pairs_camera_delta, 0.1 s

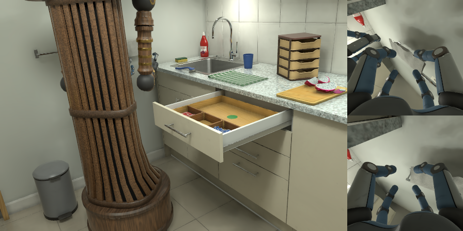R -191 -456 2391, -7 -61 79, -68 -55 -49, 71, tips 0 -45 179, 45 0 179, 0 45 179, -45 0 179. L -363 -407 2331, 25 -71 66, -62 40 67, 72, tips 0 46 179, 46 0 179, 0 -46 179, -46 0 179. Base. Camera 1413, -8 -93 -35

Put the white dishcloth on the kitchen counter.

R: position x=-10 y=-2 z=+14 rotation rx=+5.0 ry=-0.3 rz=+2.5 grip=-1 index index_x=-1 index_y=+0 index_z=+0 middle middle_x=+0 middle_y=-1 middle_z=+0 ring ring_x=+1 ring_y=+0 ring_z=+0 | L: position x=-5 y=-1 z=+8 rotation rx=+5.1 ry=-2.8 rz=-0.8 grip=+1 thumb thumb_x=+0 thumb_y=+0 thumb_z=+0 index index_x=+0 index_y=+0 index_z=+0 middle middle_x=+0 middle_y=+0 middle_z=+0 ring ring_x=+0 ring_y=+0 ring_z=+0 | base forward=+0 left=+0 turn_left=+0.0
